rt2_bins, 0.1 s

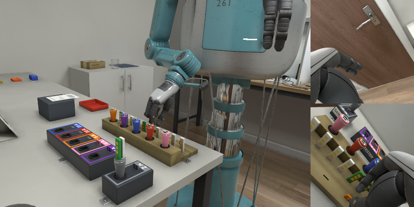R 302 -188 46, 5 -17 -98, 92 -37 11, 4, tips 15 33 125, 16 60 125, 7 44 74. L 464 92 310, 0 0 -100, -100 0 0, 96, tips 15 12 123, 21 -106 124, 4 -106 125. Base. Camera 947 70 313, -89 -36 -28, -39 92 4

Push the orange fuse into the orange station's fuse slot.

0 129 128 125 128 128 128 246 128 128 128 128 128 128 128 128 128 128 128 128 128 128 128 0 128 128 128 128 128 128 128 128 128 128 128 128
